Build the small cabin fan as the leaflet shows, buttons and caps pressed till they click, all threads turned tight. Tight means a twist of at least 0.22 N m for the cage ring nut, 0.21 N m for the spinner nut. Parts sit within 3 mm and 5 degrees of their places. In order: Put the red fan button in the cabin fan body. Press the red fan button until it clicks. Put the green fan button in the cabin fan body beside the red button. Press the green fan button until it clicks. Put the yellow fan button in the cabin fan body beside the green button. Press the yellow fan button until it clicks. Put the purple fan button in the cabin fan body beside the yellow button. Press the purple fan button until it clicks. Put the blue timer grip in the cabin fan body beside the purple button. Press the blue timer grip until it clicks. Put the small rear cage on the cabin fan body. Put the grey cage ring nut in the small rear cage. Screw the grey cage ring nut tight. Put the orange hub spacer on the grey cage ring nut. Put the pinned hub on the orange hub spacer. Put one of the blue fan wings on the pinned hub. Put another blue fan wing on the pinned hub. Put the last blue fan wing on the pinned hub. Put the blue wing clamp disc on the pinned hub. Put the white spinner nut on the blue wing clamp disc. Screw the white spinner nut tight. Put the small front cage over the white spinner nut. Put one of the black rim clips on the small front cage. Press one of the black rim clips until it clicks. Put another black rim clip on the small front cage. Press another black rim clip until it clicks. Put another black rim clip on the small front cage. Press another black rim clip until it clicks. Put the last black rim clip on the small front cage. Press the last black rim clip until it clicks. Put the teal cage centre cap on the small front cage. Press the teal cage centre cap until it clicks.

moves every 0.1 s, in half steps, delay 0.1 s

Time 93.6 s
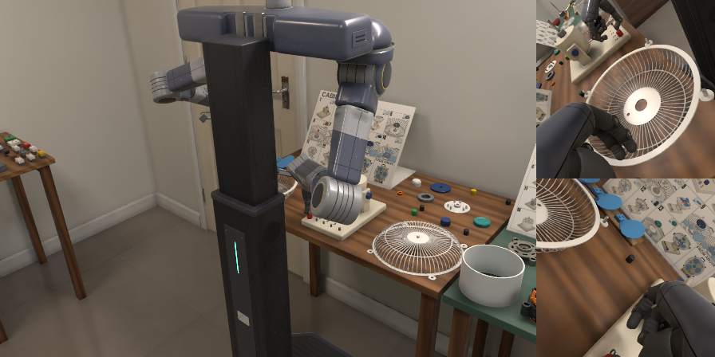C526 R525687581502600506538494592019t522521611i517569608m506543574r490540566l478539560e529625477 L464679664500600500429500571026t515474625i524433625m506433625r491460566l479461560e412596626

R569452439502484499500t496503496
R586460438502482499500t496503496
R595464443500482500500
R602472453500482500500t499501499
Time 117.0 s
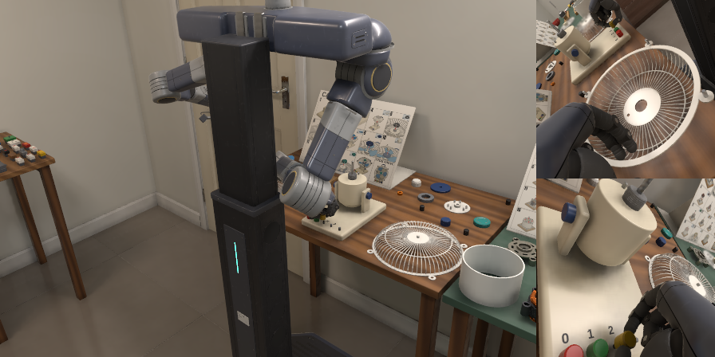C526 R530692568507600500599493510005t518532606i518560608m507545564r490543557l478542551e512625489 L464679663500600500429500571026t515474625i524433625m506433625r491460566l479461560e412596626

R506510493
R505510496
R502510499
Ri501494497
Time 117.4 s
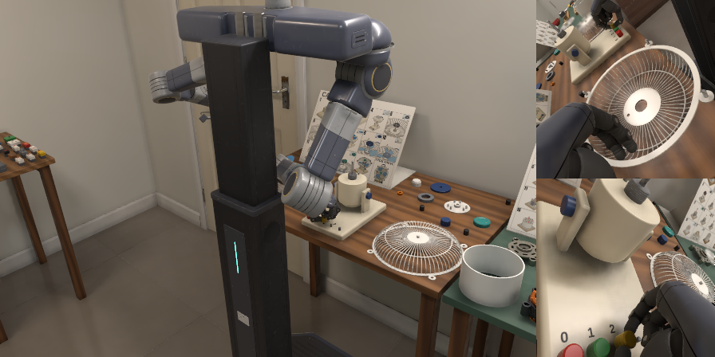C526 R531694568506600500599494510005t518532606i518560608m507545564r490543557l478542551e513626489 L463679663500600500429500571026t515474625i524433625m506433625r491460566l479461560e412596626

Rt499504498i501493497m500500499
Rr500500499
Rt500506497i502492496
Rt500505498i501494497
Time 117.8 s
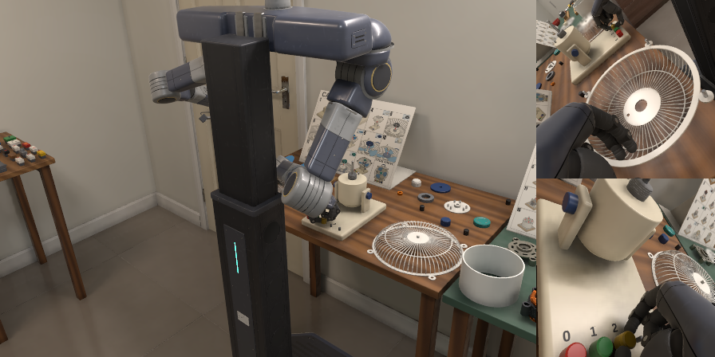C526 R531695568506600500599494510005t518532606i518560608m507545563r490543556l478542551e513626489 L464679663500600500429500571026t515474625i524433625m506433625r491460566l479461560e412596626

Rt500502499i500498499r500500501
Rt500499500i499501500
Rt500497501i500502500
Rt500496500i500503500
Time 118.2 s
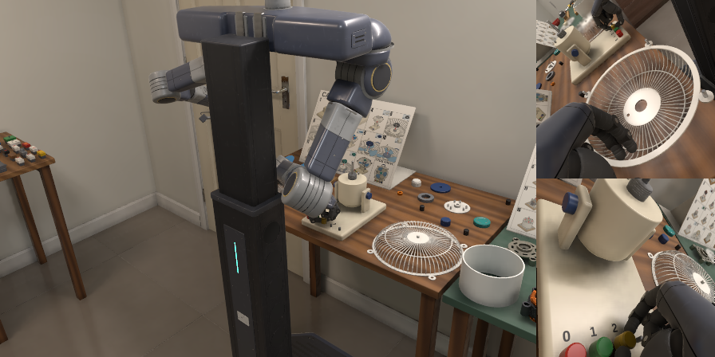C526 R531695568507600500599493510006t518531607i518561608m507545563r490543557l478542551e513626489 L463679663500600500429500571026t515474625i524433625m506433625r491460566l479461560e412596626

Rt500495501i500504500
Rt499495500i499506500m500499505r500499502l500498504
Rt499497499m500498507r500497504l500499503
Rm500498507r500499503l501498505
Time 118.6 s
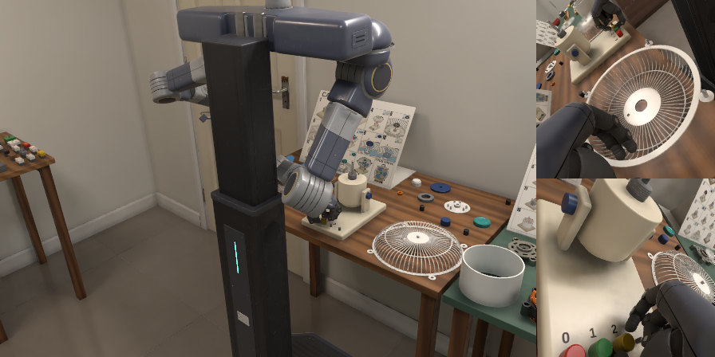C526 R531695568507600500599493510015t517525607i517567608m507543567r490542559l478541554e513626489 L464679663500600500429500571026t515474625i524433625m506433625r491460566l479461560e412596626

Rm500500506r500497504l500500503
R499498498m500501504r500498503l500500503
R501490497m500501503r500498503l500500502
R501482497r500500502
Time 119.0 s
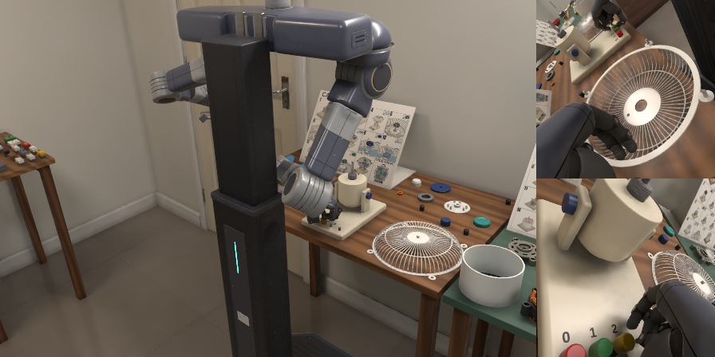C526 R531694568506600500599494510016t517525606i517568608m507543573r490539563l478540557e513626489 L464679663500600500429500571026t515474625i524433625m506433625r491460566l479461560e412596626

R505482498l500500501
R511484500r500501501l500500501
R523492503r500501501
R528500505r500501502l501499501
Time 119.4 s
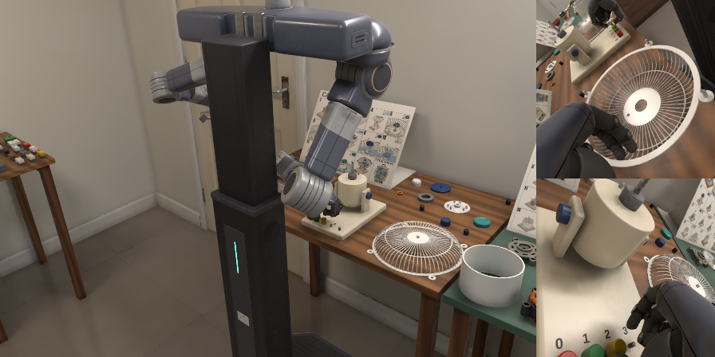C526 R532690568506600500599494510016t517525606i517568608m507543574r490540565l478540558e513625488 L464679663500600500429500571026t515474625i524433625m506433625r491460566l479461560e412596626

R521508502
R508514499
R501518497
R499518498t501500501
